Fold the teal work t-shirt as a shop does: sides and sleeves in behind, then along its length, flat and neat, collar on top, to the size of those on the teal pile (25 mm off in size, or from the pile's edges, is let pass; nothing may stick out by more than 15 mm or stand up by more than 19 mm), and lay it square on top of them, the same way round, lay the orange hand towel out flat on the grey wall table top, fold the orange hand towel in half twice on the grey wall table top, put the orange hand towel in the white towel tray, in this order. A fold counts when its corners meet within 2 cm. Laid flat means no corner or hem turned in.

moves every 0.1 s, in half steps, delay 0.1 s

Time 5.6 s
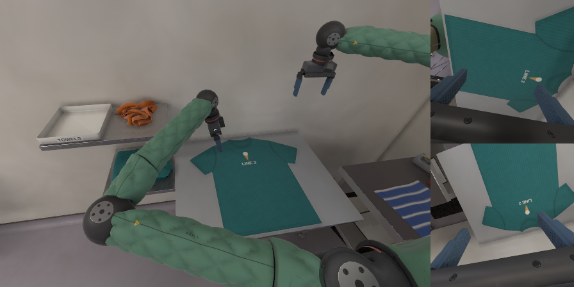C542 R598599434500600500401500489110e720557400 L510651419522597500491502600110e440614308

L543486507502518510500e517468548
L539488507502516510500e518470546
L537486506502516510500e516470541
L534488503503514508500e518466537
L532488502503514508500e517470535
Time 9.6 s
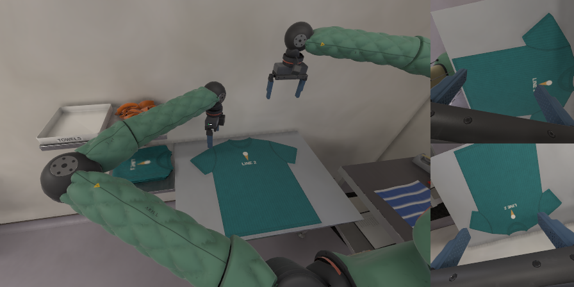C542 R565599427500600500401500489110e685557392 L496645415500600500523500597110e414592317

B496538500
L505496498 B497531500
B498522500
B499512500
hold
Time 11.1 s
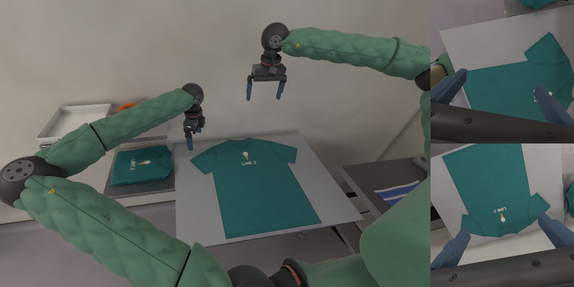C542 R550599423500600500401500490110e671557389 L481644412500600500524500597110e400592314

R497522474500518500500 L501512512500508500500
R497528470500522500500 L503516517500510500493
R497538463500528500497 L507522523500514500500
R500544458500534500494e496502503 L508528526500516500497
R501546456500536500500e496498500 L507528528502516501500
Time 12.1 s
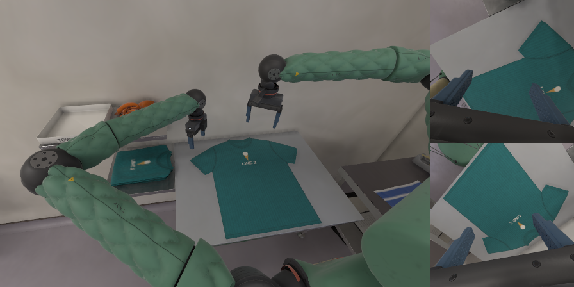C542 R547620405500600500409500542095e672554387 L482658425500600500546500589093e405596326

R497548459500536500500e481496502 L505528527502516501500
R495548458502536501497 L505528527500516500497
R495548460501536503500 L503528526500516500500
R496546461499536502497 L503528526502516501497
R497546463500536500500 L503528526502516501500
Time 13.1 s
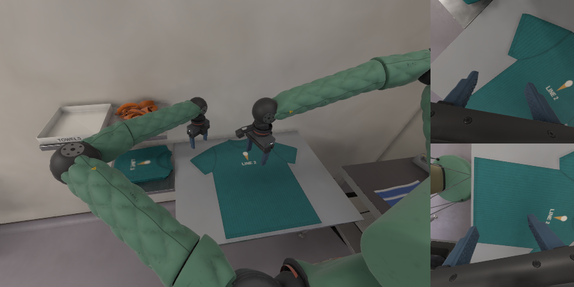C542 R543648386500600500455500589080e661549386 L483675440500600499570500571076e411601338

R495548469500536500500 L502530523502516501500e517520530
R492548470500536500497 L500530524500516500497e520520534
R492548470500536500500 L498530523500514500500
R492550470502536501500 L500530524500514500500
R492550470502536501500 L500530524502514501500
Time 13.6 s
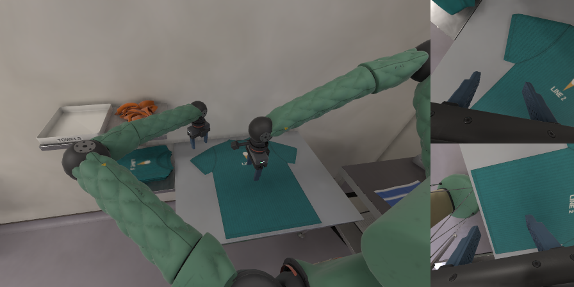C542 R540661379500600500487500599074e651546386 L482684447500600500580500561069e414605343

R492550470499536502495 L500532522502512501496
R492550470499536502500 L499530522502510501500
R493550472500536500497e443506504 L499530522500512500500
R490550473500536500500e437504501 L499530522500512500500e523520531
R490552473500536500500e438508504 L499530522500512500495e523518531
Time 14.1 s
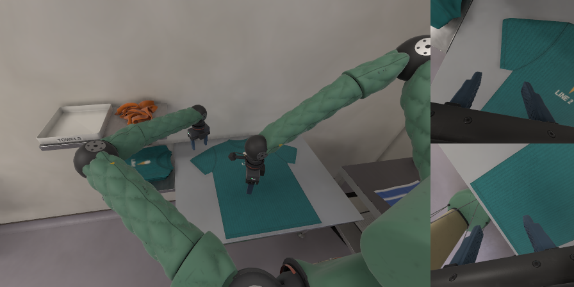C542 R538675372500600500520500598066e637545385 L481693453500600500586500551065e417609348

R491550472502536501500 L499530522502510501500
R491552472502538501495 L499534522502512501500
R490550473500536500500 L499532522500512500500
R490550475499536502497 L497530521500510500496
R490552475499536502500 L497532521500510500500
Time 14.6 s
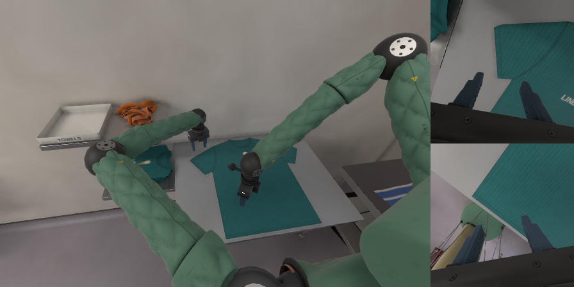C542 R534689365500600500551500586058e620545383 L481702460500600500591500542056e421614353

R490552475500536500500 L497532521502512501500
R489550477500536500500 L497532521502512501500e526522530
R489550477502536501495 L495532520502512501496
R491552478502536501500e449544514 L495528520500510500500
R489552477500536500497e476574542 L496530518500510500497
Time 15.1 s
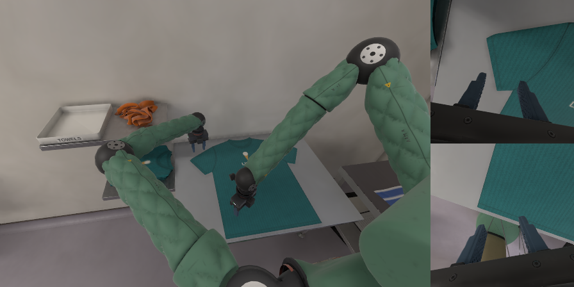C542 R531704360500600500577500564053e603548380 L479712466500600500595500532052e424618357

R490552480500536500500e494594559 L498532519500512500500
R489552481500536500500e500602562 L497534521502512501500
R487554481499536502500e506610562 L495534520502512501500
R486550482502536501496e507608556 L494530517500510500497
R488544483502532501500e499588539 L496524514500510500500
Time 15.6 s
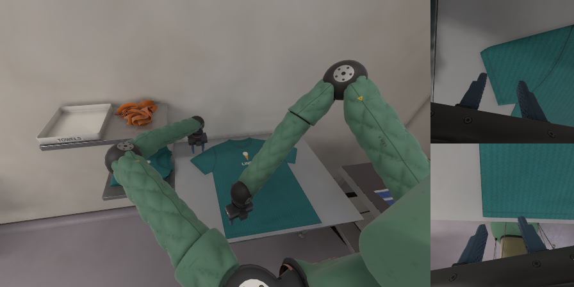C542 R527718355500600499593500536046e602571394 L477722471500600500598500522046e428624362

R492536485500526500500e499574530 L496520509502508501500
R494526488500520500500e507564528 L495516506502506501500
R495518491502514501500e510556525 L497510505
R500510496 L501504503500502500500
L503498499
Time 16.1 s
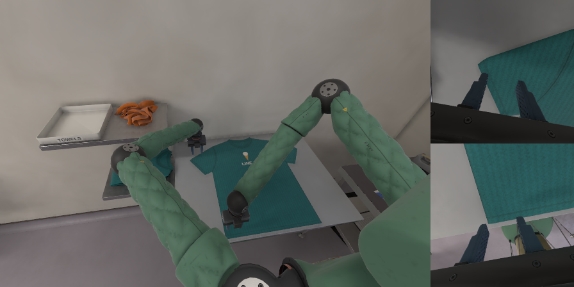C542 R525727352500600500599500517046e602584399 L476727474500600500599500517046e430627363

hold
hold
hold
hold
R504496497
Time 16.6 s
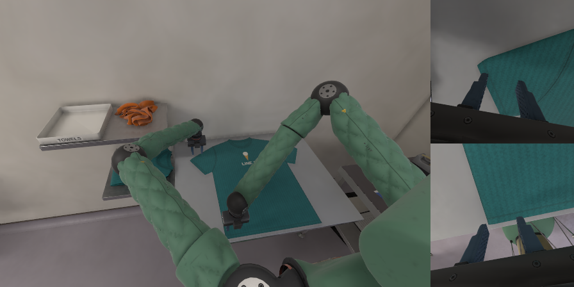C542 R525727352500600500599500517046e602584399 L476727474500600500599500516046e430627363

R504494497 L501496498
hold
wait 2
R502504496 L501502498
R502512496 L501508498
R502520496 L502518496
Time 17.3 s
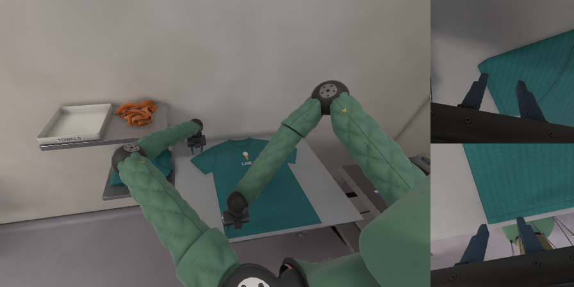C542 R525727352500600500599500517046e602585399 L475728474500600500599500516046e430627363

R500526496e512556521 L504524497
R500534496499502502500e520582527 L503534495
R502540496e512576521 L503538495
R502536496500500500500 L503534495
R498532495 L503528495
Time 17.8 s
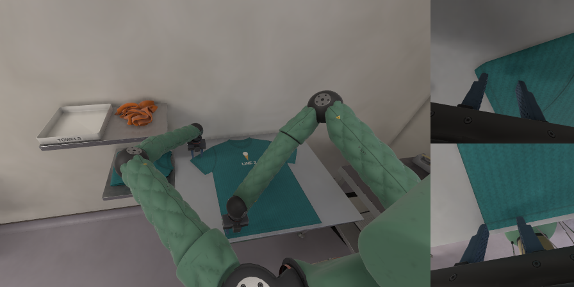C542 R525736352500600500599500516046e603598403 L476736474500600500599500516046e431632364

R498522495500500500500e502542510 L500520496
R500516496e512546512 L500512496
R503506499e516532512 L501504498
R504502497500500500497 L503500499499500502497
R503498499500500500496 L503498499499500502496
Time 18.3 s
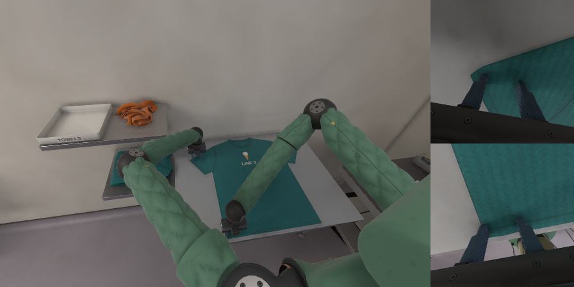C542 R524741351500600499599500516046e604604404 L475741473500600500599500516046e432634364

R501500498500500500490 L502498496500500500509
R501498498500500500503
hold
hold
hold
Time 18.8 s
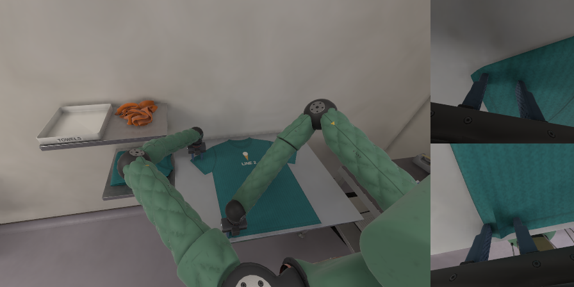C542 R524741351500600499599500516045e604604404 L475741473500600500599500516045e432634364

hold
hold
R503500499 L501500498
R503502499 L501502498
hold
R501502498
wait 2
R503502499501500503493 L501502498499500502493
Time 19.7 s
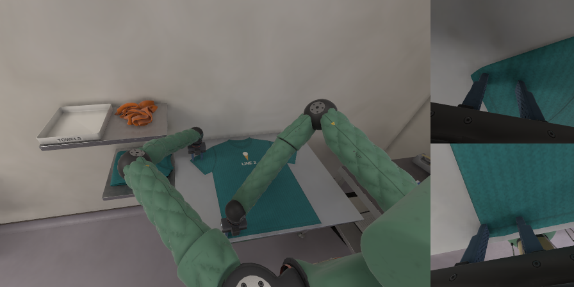C542 R524741351500600499599500516045e604604404 L475741473500600500599500516045e432634364

hold
hold
R501502498500500500500
R501502498500500500494 L502502496502500501494
hold
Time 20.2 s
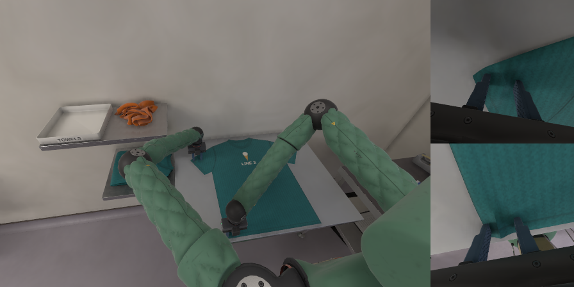C542 R524741351500600500599500516033e604604404 L475741473500600500599500516033e432634365

hold
L502502496499500502497
R502502496500500500493 L502502496499500502493
hold
L501502498500500500500
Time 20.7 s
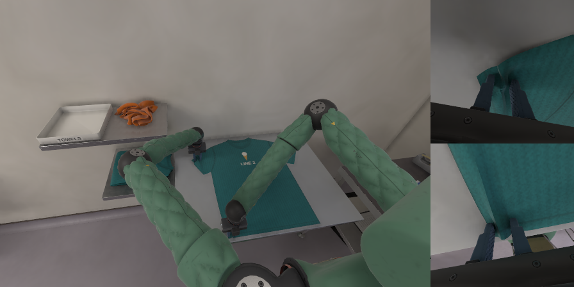C542 R524741351500600499599500516026e604604404 L476741473500600500599500516026e432634365

hold
R501502498499500502493 L500502496500500500493
hold
hold
hold
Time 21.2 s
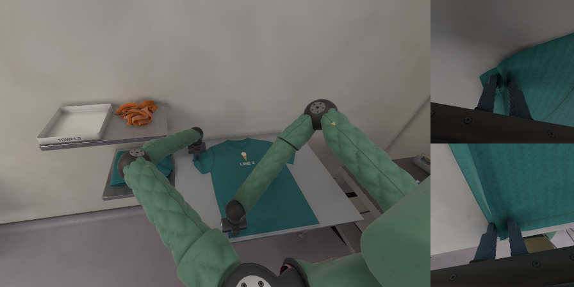C542 R524741351500600499599500516019e604604404 L476741473500600500599500516019e432634364

R503502499502500501494 L502502496499500502493
hold
hold
hold
R502502496500500500495 L501500498500500500496
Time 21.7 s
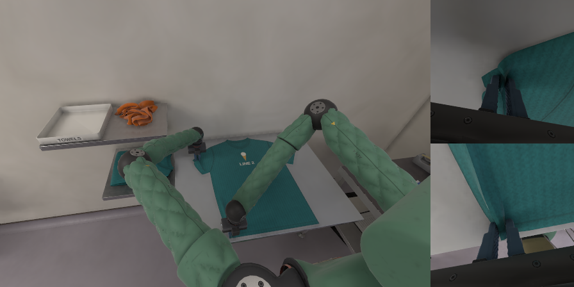C542 R524741351500600500599500516014e604604404 L476741473500600500599500516013e432634365

hold
L502502496500500500497
hold
hold
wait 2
L502500496500500500490
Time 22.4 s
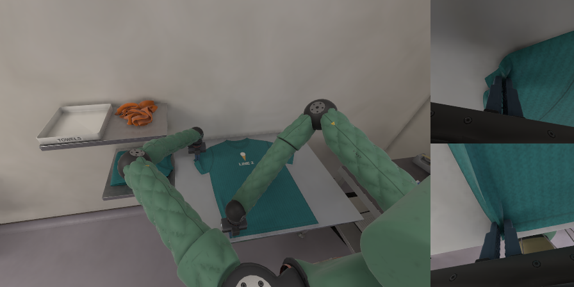C542 R524741351500600500599500516009e604604404 L476741473500600500599500516004e432634364

hold
hold
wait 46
R503496499 L502490496
R505490498 L504476497
R505480498 L506458496e510488511
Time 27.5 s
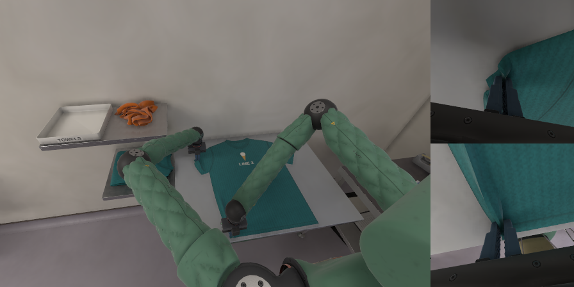C542 R525741352500600500599500516008e604604404 L476739473500600500599500516004e431634364

R507470499500500500495 L508442497
R512462499 L514426498
R516458499e523474502 L520418496
R518454500500498500500e526468501 L524414496499498502500
R517452501e529468500 L526416497
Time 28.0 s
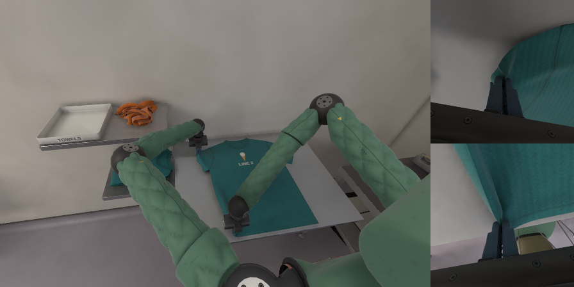C542 R527731352500600500599500517004e609596404 L479721473500600500599500517004e429624363

R520452500500498500500e533472500 L528418498e511474514
R522448501500498500500e538470500 L529416498500498500500e514472513
R524446500e539468501 L531416499e517472515
R526444501500498500500e540468499 L534418498500498500500e519474516
R527446499500496500500e543470498 L534418498500496500500e518476517
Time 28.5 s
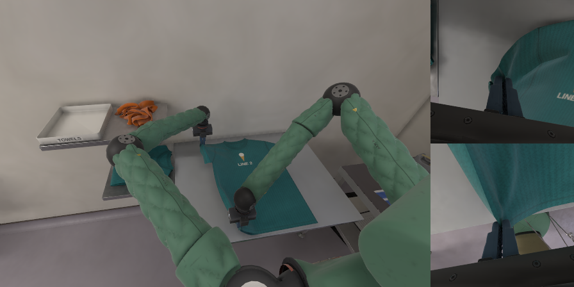C542 R533718353500600499598500518004e618585403 L486701473499600501598500519004e430614362

R526444501e544468496 L536418499e521476517
R527442499500496500500 L534418498500496500500e523476517
R528438502500496500500 L532420498498496499500e522476515
R531436499500494500500 L529416496498494499500e519476511
R532436498501492498500 L526418492500494500500e517476510
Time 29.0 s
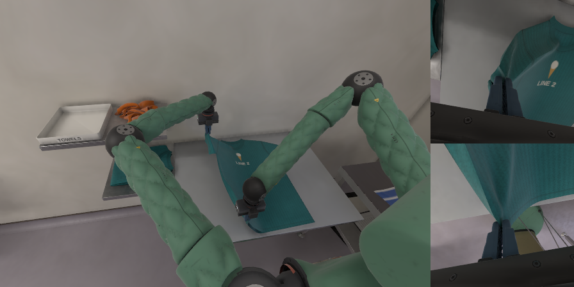C542 R539703353499600500597501522004e629573400 L495680473500600500597500523004e432604363

R535432497501492498500 L521412488501492498500e513474506
R537428496499490497500 L517412484501490498500e510474502
R538428494499488497500 L511416481501488498500e505476498
R542428495502486496500 L510416478501486498500e505474498
R542426495502486496500 L507414477499484497500e503476495
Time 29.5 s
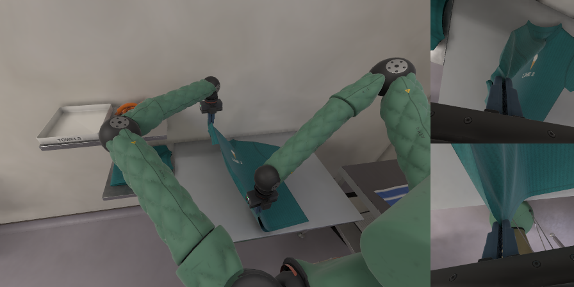C542 R549685353501600500595499532004e644561395 L498659469501600501595498532003e431594359

R545426495502486496500 L506416474502486496500e500474491
R545426493500484496500 L505418471502486496500
R546424495502484496500 L501418470502484496500
R546428495502484496500 L500422467499482497500
R546426495502482496500 L499420464501482498500e496476485
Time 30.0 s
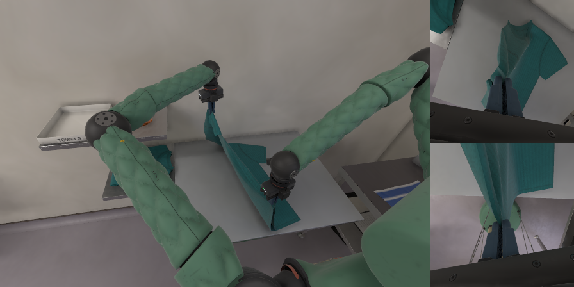C542 R560666352504600502589495545004e663552388 L498638462504600502589495545003e427587353

R548428496502482496500 L497424463502484496500e495472482
R549428494502484496500 L496424461502484496500
R550430497502484496500 L495426458502482496500
R551430500502482496500 L495426458502482496500
R553430501503480495500e574494466 L495428455502482496500e490478475
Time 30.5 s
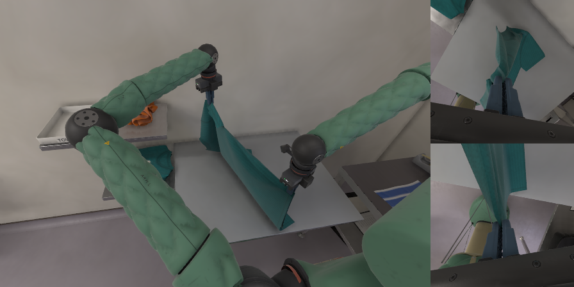C542 R573647352506600505581492558004e683547378 L497619452507600505581491558003e423580344

R554432499503482495500e570494464 L496430452502482496500e490476473
R554432499503482495500e572500465 L496428447504480497500e488478470
R554434499502482496500e573508468 L498430444504480497500e487484472
R555434501504480495500 L501432443504480497500e489484473
R555436501504480495500 L501436443502482496500e488484470
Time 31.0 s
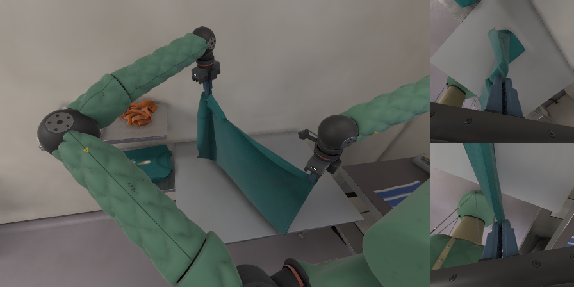C542 R587630352508599509569488571004e702545367 L495602438508599510569487571003e417573333

R555438501504482495500 L501438441503482495500e490484471
R553442501504482497500 L504438440504482495500
R553442501504482497500 L505440438504480497500
R553442501504480495500 L508440435504480497500
R552446502504482495500 L509444434504482497500e492484470
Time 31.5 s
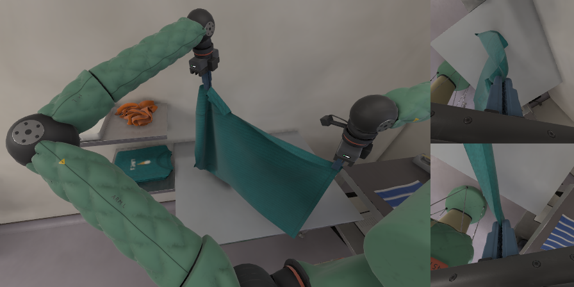C542 R600615353509599514556483581004e720549356 L495586423510598515555482581003e413569321

R552448502504482495500 L512446433504482497500e493482468
R552450502505482498500 L512448433504482497500e493484468
R551452500505482498500 L513450431504482497500e494486471
R550454502504480497500 L516452428504480497500e494486471
R548458501504480495500 L516454428505480498500e496486471
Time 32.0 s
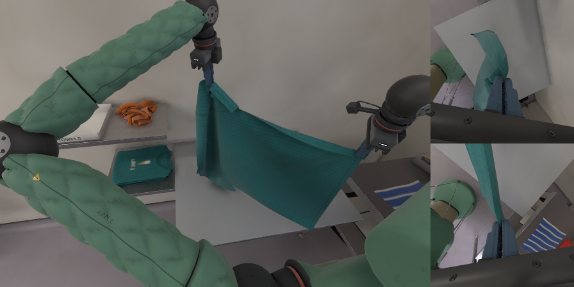C542 R613602354508598520541479589004e734555346 L498574405509597520540478589003e410565310

R547462503506482496500 L518458424504482500500e496486471
R547464503505482498500 L521464423503482499500e498486472
R547468503504482500500 L521468423503480499500e498486472
R546472502504480497500 L523470423504480497500e498488472
R543476503504480497500 L525474423504482497500e499486473
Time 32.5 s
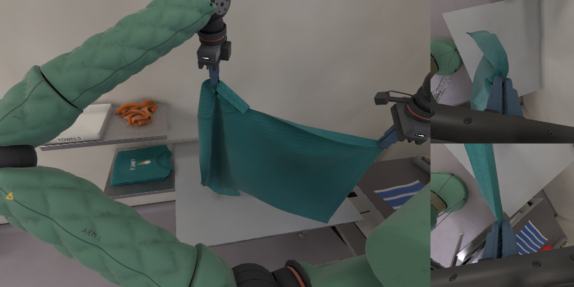C542 R625594355506597525524474594004e745563338 L503565386506596526524473593003e408562300

R541478502504482500500 L525478423503482499500e500486476
R541480502504482500500 L527478420503482499500e503484475
R541480502505482498500 L530478421504482500500e505480476
R539480503505482498500 L531478424504482500500e508478479
R539480503504482500500 L532480422503482499500e510474478
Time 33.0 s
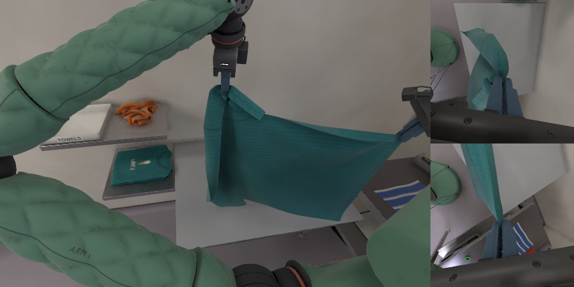C542 R636589356502596530508470595004e754573331 L510560366502595531508469595003e408557292

R537484502503482499500 L534482423503482499500
R535484501503482499500 L536484424503482499500
R533486500504482500500 L536486424503482499500e518468480
R530486501504484500500 L535488426502482501500
R527490499503486499500 L532488433502484501500e515476496
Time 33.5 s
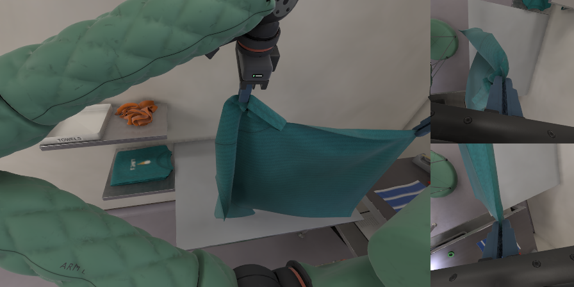C542 R645585357497595532493467594004e761582325 L519557346497594533492467594003e411549284

R520494500503488499500 L526492446502488501500e510490516
R513496502502490501500 L517496459501492498500
R506496501502492501500 L510498469500494500500
L504498482500496500500
hold
